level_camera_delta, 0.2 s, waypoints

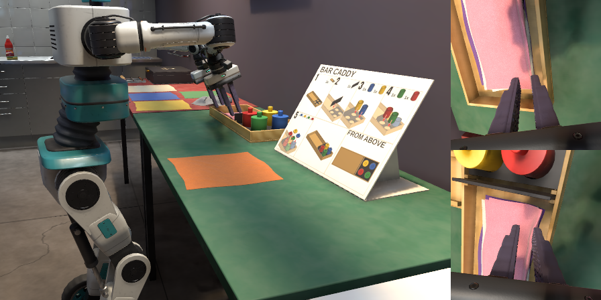R 42 297 1518, 36 92 13, -87 38 -30, 20. L -24 300 1694, 35 93 11, -88 37 -31, 17. Base. Camera 361, 0 29 96, 100 -1 0

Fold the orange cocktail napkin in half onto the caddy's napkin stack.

R486474495499500502503 L486475494500499502506
